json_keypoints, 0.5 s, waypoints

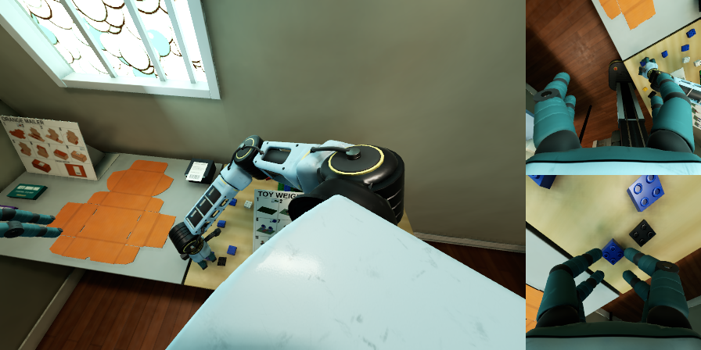R 365 -39 833, 0 0 -100, -98 21 0, 28, tips 18 -22 131, 19 22 131, -19 22 131, -19 -22 131. L 458 154 1266, 0 0 -100, 0 -100 0, 112, tips 19 66 131, 19 -66 131, -19 -66 131, -19 66 131. Base. Head -52 54. Camera 100 -57 1563, 36 -46 -81, -79 -62 0
{"right": {"points": [365.0, -38.9, 953.3, 388.3, -44.2, 833.3, 341.4, -34.0, 833.3], "thumb": [18.2, -22.1, 131.1], "index": [18.6, 22.1, 131.3], "middle": [-18.6, 21.7, 130.9], "ring": [-18.6, -21.8, 131.1]}, "left": {"points": [458.2, 153.8, 1386.1, 457.9, 87.9, 1266.1, 457.9, 219.6, 1266.0], "thumb": [18.6, 66.1, 131.0], "index": [18.6, -66.1, 131.1], "middle": [-18.6, -66.1, 131.1], "ring": [-18.6, 66.1, 131.0]}, "base": [0.0, 0.0, 0.000], "head": [-0.906, 0.942]}

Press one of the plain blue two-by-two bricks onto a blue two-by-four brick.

{"right": {"points": [364.5, -41.6, 944.1, 387.7, -46.9, 824.1, 340.8, -36.6, 824.2], "thumb": [18.2, -22.3, 131.2], "index": [18.6, 22.0, 131.3], "middle": [-18.6, 22.1, 131.0], "ring": [-18.6, -21.5, 131.0]}, "left": {"points": [458.2, 153.2, 1386.1, 458.0, 87.3, 1266.1, 458.0, 219.0, 1266.1]}, "head": [-0.904, 0.941]}
